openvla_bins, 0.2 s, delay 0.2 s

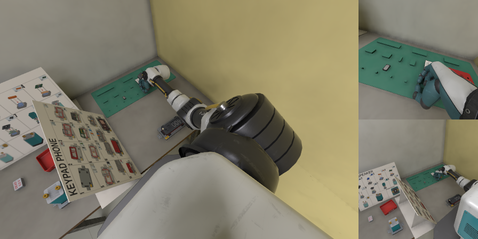R -228 -177 881, -34 66 67, -57 -71 41, 0, tips 18 35 106, 19 56 108, 6 43 69, -10 41 61, -22 40 55. Base. Head -50 60. Camera 684, 0 -50 -87

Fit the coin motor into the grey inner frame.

127 127 127 144 144 119 1 128 128 128 128 128 128 128 128 128 128 128 128 128 128 128 128 128 128 128 128
